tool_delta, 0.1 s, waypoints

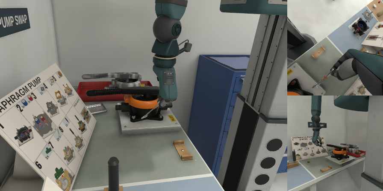R 70 279 609, -16 80 58, 21 60 -77, 0, tips 12 43 123, 17 50 124, 7 45 63. Base. Camera 478, 2 39 92, 100 -4 0

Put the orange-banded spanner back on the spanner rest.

R552546485500510514501t506526488i506472482m500500500 B500500499
